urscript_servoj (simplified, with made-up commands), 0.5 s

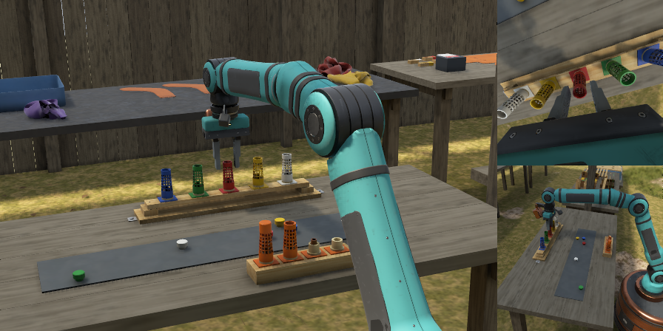R joints -10 24 70 0 85 10, 888 150 113, 0 0 -100, 0 100 0, 37. Camera -786 497 634, 93 -22 -30, -24 -97 -3
servoj([-0.1803, 0.4255, 1.2288, -0.0038, 1.4821, 0.1778])
rq_move(168)

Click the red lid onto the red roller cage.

servoj([-0.1803, 0.3770, 1.2526, -0.0036, 1.5067, 0.1778])
